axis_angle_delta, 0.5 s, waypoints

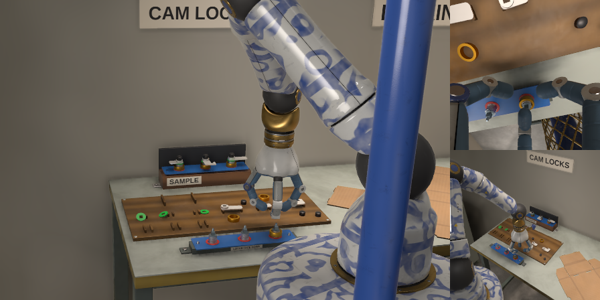R 422 -78 43, -1 1 -100, -90 -43 0, 33, tips 0 -24 133, 21 12 133, -21 12 132. Base. Camera -553 733 621, 77 -54 -33, -56 -83 3

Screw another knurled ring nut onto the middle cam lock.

position: 4.9 -2.9 -0.3; rotation: 0.00 -0.01 1.00 54.0; gripper: 3.3; thumb: 0.0 0.0 0.0; index: 0.0 0.0 0.0; middle: 0.0 0.0 0.0
base: 0.0 0.0 0.0
